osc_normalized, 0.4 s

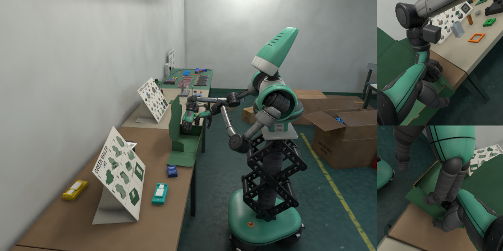R 542 -104 42, 11 -7 -99, 1 100 -7, 36, tips 15 22 124, 21 72 125, 4 72 125, -12 73 122, -28 75 109. L 442 -102 89, 13 -5 -99, -94 32 -14, 60, tips 15 -9 124, 21 -84 126, 4 -85 125, -13 -85 121, -28 -87 109. Base. Camera 319 1517 824, 13 -90 -41, -99 -14 0

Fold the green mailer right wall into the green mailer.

[0.003, -0.002, 0.046, 0.000, 0.000, 0.000, 0.26, 0.000, 0.000, 0.000, 0.000, 0.000, 0.000, 0.000, 0.000, 0.000, 0.000, 0.000, 0.000, 0.000, 0.000, 0.000, 0.001, 0.003, 0.115, 0.000, 0.000, 0.000, -0.07, 0.000, -0.029, 0.000, 0.000, 0.022, 0.000, -0.004, 0.070, -0.016, 0.000, 0.033, 0.000, -0.002, 0.030, 0.004, 0.000, 0.000, 0.000]
